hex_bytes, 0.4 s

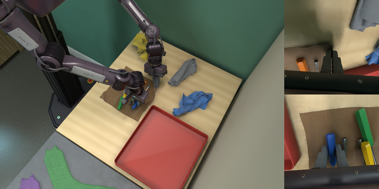R -3 1139 581, 2 100 -1, -85 2 53, 18. L 100 1133 685, 11 89 -44, 79 -34 -50, 2. Base. Camera 1957, 2 88 48, 100 -2 0

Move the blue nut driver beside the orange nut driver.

8007FD824800800800B27800800800800800800FFF800800800
